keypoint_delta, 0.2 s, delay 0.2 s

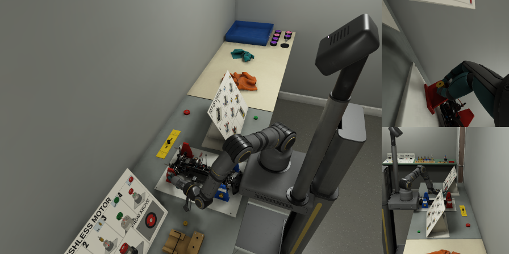R -156 1018 721, -40 62 67, -66 -71 26, 5, tips 12 28 104, 13 52 104, 5 38 53. Base. Camera 1066, -4 68 73, 100 6 0

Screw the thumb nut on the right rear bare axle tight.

R457474516588542465569558474t500499500i500502500m500500500 B500500500
